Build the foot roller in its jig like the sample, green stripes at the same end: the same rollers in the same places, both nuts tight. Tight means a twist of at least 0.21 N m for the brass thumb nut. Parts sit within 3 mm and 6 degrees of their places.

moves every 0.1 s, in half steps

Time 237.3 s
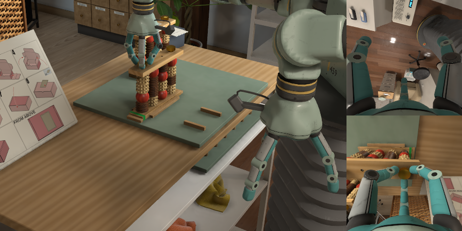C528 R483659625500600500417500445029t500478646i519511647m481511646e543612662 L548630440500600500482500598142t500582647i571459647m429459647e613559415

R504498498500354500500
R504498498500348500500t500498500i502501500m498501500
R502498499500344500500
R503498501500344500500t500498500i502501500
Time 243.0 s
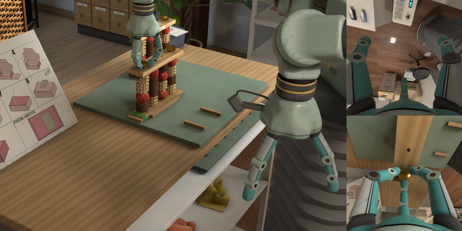C528 R483660625500600500555500417021t500482645i516510645m483509645e543606663 L547630440500600500482500598142t500582647i571459647m429459647e613559415

R502494499500562500500
R502494499500558500500
R504494498500558500500
R504494498500556500500
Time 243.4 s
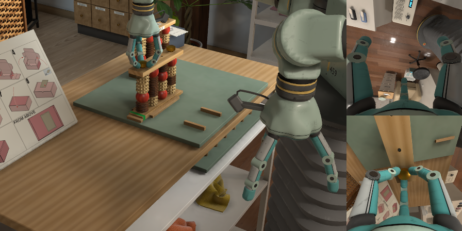C528 R483660625500600500529500404021t500482645i516510646m484509645e543607662 L547630440500600500482500598142t500582647i571459647m429459647e613559416

R504494500500556500500
R503494501500556500500
R503494501500556500500
R502494499500556500500
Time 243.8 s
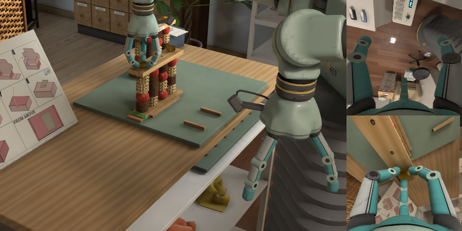C528 R483660625500600500499500400021t500482645i516510646m484509645e543608662 L547630440500600500482500598142t500582647i571459647m429459647e613559416

R502494499500556500500
R502494499500556500500
R504494498500556500500
R504494498500556500500e494502496
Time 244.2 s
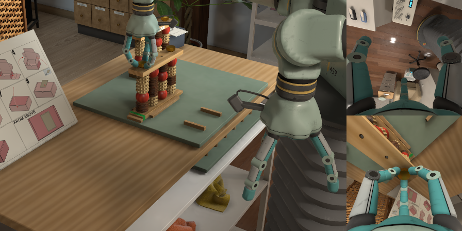C528 R483660625500600500466500406021t500482645i516509646m484509645e543609662 L547630441500600500482500598142t500582647i571459647m429459647e613559416

R504494500500556500500
R503494501500556500500
R503494501500556500500
R503494501500556500500
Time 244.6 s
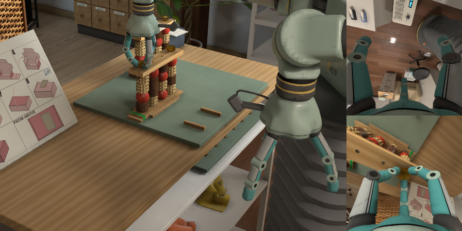C528 R483660625500600500440500420021t500482645i516509646m484509645e543610662 L547630440500600500482500598142t500582647i571459647m429459647e613559415

R504494498500556500500
R504494498500556500500
R502496499500556500500
R503494501500556500500
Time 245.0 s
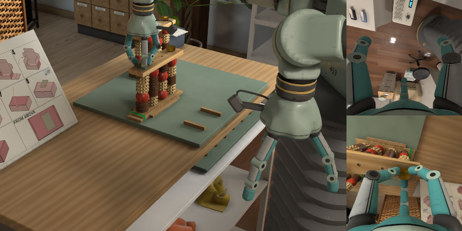C528 R483660625500600500419500441021t500482645i516509646m484509645e543611662 L547630441500600500482500598142t500582647i571459647m429459647e613559415

R503494501500552500500
R503494501500540500500
hold
hold
